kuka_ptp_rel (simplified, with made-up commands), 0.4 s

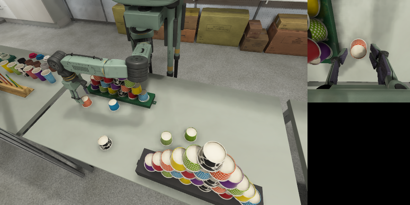R joints -25 104 83 109 -106 -92 5, 620 -241 895, 0 0 -100, 100 0 0, 62. Torso joints 608. Base. Camera 995 374 1517, -57 -26 -78, -33 94 -7

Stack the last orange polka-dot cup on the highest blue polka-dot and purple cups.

PTP_REL {A1 0.12, A2 -0.47, A3 0.52, A4 0.17, A5 0.58, A6 0.35, A7 -0.15}
